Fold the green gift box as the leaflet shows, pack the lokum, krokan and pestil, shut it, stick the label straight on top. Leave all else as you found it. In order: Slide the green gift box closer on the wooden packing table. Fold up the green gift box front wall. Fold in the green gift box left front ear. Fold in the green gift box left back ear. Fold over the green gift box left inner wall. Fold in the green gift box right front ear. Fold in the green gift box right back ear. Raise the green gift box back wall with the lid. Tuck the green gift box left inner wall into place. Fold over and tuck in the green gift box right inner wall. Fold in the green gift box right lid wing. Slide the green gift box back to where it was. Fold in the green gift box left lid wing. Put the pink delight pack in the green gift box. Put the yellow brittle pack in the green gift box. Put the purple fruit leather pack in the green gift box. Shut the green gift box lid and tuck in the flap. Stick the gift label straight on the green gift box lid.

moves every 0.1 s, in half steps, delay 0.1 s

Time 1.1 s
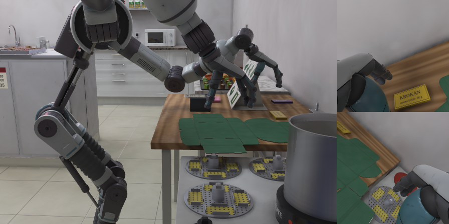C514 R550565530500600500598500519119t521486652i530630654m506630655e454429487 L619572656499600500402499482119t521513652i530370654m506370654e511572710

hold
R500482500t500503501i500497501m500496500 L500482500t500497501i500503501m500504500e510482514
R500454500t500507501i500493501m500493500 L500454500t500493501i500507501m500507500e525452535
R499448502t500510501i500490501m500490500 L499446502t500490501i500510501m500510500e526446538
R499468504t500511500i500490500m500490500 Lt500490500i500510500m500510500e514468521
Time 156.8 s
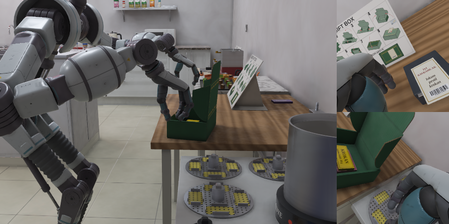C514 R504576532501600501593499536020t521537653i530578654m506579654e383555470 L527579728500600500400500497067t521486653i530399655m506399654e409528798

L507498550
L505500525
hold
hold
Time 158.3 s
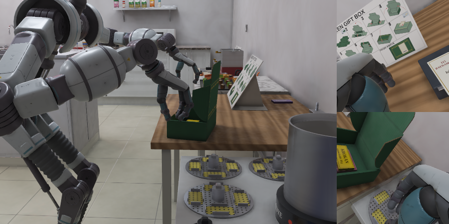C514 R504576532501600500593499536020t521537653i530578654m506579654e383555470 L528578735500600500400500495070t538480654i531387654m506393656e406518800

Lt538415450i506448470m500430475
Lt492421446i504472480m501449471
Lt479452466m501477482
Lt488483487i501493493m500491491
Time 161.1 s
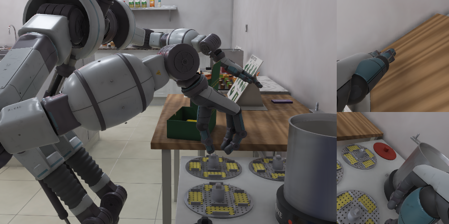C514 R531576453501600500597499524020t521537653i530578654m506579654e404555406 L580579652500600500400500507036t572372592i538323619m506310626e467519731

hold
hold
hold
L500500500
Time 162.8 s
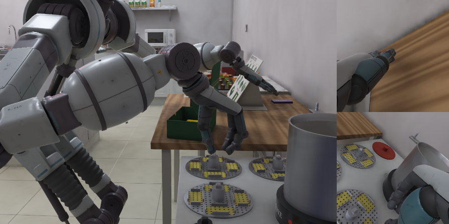C514 R531576453501600500597499524020t521537653i530578654m506579654e404554406 L607591654496600505401496487036t572372592i538323619m506310626e490555709

L602546522509468499500
L594540534508464496500
L581534542506462494500
L567528553507460492500
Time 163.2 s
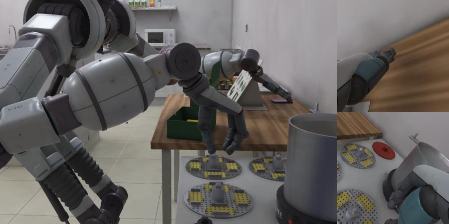C514 R531576453501600500597499524020t521537653i530578654m506579654e404554406 L627599658494599508406497465036t572372592i538323619m506310626e504563694

L557522558506460489500
L548520559506460489500e529504469
L543516562503460490500
L541516563503460490500
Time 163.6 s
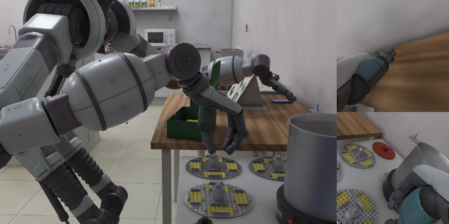C514 R531576453501600500597499524020t521537653i530578654m506579654e404554406 L638604669496600509420503441036t572372592i538323619m506310626e511564686

L539514563503460490500
L534514553505466491500
L525510541504474493500
L514508528504484495500
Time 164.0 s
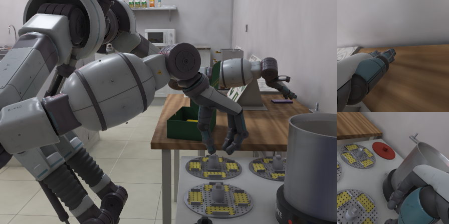C514 R531576453501600500597499524020t521537653i530578654m506579654e404555406 L645606679499600509436506424036t572372592i538323619m506310626e516564681

hold
hold
hold
hold
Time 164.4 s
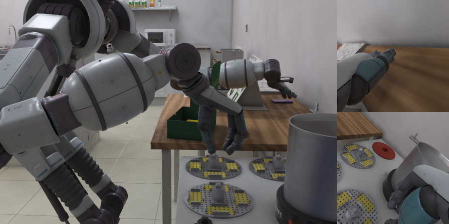C514 R531576453501600500597499524020t521537653i530578654m506579654e404555406 L647606682500599511441509420036t572372592i538323619m506310626e518564679

L505504510503494499500
L512508521504488495500
L523514534507478492500
L529516547510472488500
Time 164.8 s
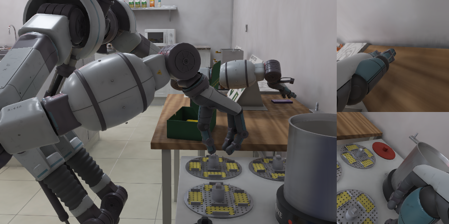C514 R531576453501600500597499524020t521537653i530578654m506579654e404555406 L648608685502599512446511417036t572372592i538323619m506310626e520564676

L533518555512466487500
L534522557514466488500
L537522556514464488500
L535522555515466486500
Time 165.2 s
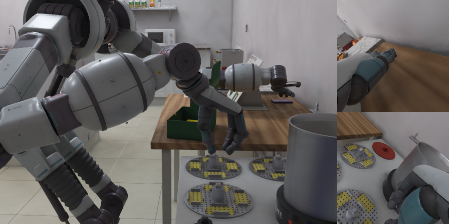C514 R531576453501600500597499524020t521537653i530578654m506579654e404554406 L655611697506598521468521408036t572372592i538323619m506310626e529561666

L531524548512470487500
L523530539512476489500
L514530521
L504528508
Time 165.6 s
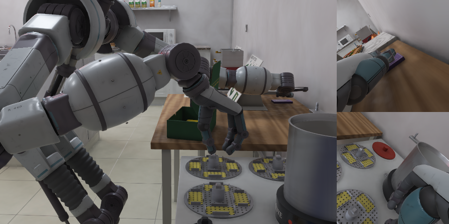C514 R531576453501600500597499524020t521537653i530578654m506579654e404554406 L661617706508595529488530405036t572372592i538323619m506310626e540552653

L499516502
hold
hold
hold
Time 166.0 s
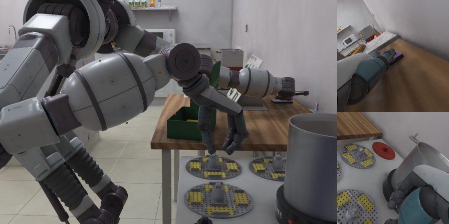C514 R531576453501600500597499524020t521537653i530578654m506579654e404555406 L661619707508595530488531406036t572372592i538323619m506310626e540552652

hold
hold
L500502500
L500504500
L500504500
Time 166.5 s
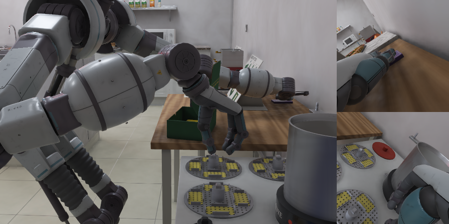C514 R531576453501600500597499524020t521537653i530578654m506579654e404555406 L661620706508595530488531406036t572372592i538323619m506310626e540552651

hold
hold
L492504499499500508500
L486506498497500516500
L482506496498500520500
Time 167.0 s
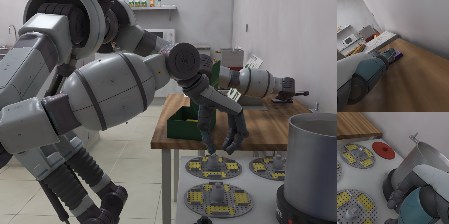C514 R531576453501600500597499524020t521537653i530578654m506579654e404555406 L660621706505595530487530406036t572372592i538323619m506310626e541551650

L484506499498502520500
L489504501
Li500501501
hold
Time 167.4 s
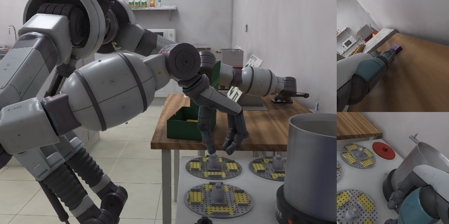C514 R531576453501600500597499524020t521537653i530578654m506579654e404555406 L657621706495596529483528405036t572372592i538322618m507309625e543549648

Li500501502m499502502
Li500502502
Li499501502
L498504499m499502502
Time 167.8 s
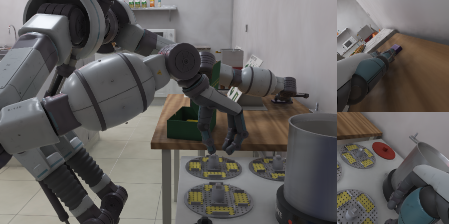C514 R531576453501600500597499524020t521537653i530578654m506579654e404555406 L657621706496596529483528406036t572372592i538322619m506310625e543549648

L498506499i499501502
Li500501501
Li500502502
L500506500497498501500m499502503
